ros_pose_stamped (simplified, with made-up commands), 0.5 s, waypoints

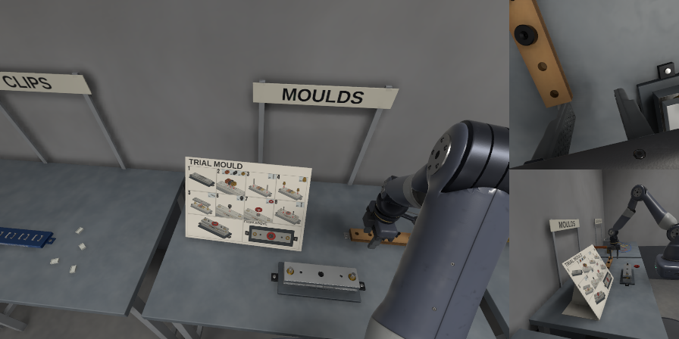R 502 -90 105, 0 0 -100, -99 -14 0, 46. Base. Camera 21 173 796, 70 17 -69, 24 -97 0
pose: {position: {x: 0.5017, y: -0.0903, z: 0.1046}, orientation: {x: -0.755, y: 0.655, z: 0.003, w: 0.000}}
gripper: {position: 0.0459}
base: {forward: 0.0000, left: 0.0000, turn_left: 0.000}

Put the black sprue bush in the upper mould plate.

pose: {position: {x: 0.5789, y: -0.1700, z: 0.0661}, orientation: {x: -0.753, y: 0.658, z: 0.002, w: 0.003}}
base: {forward: 0.0002, left: 0.0000, turn_left: 0.000}
